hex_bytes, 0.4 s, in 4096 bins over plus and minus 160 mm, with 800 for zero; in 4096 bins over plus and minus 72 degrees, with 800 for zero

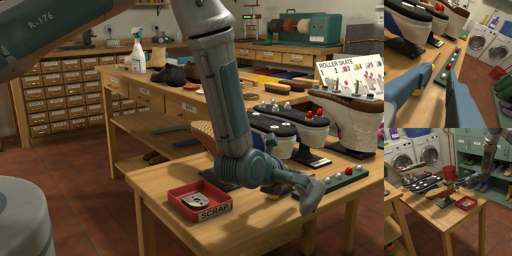R 246 377 755, 65 42 63, 71 -5 -70, 35. Camera 447, -1 31 95, 100 3 0

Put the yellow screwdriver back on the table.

AEE7DA5CC88E727811540
